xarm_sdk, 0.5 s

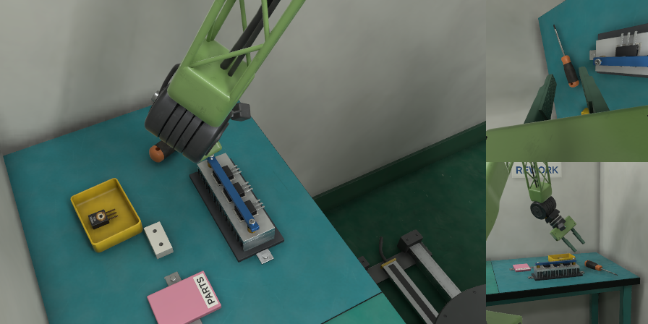R 826 -75 114, 19 -63 -75, -59 54 -60, 42. Base. Camera 625 533 769, 12 -64 -76, -99 -17 -1
arm.set_servo_cartesian([826.0, -74.5, 113.5, -141.5, -15.5, -144.6])
arm.set_gripper_position(341)
base.move(0.0, 0.0, 0.0)

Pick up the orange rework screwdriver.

arm.set_servo_cartesian([841.4, -82.5, 111.8, -146.2, 3.2, -175.6])
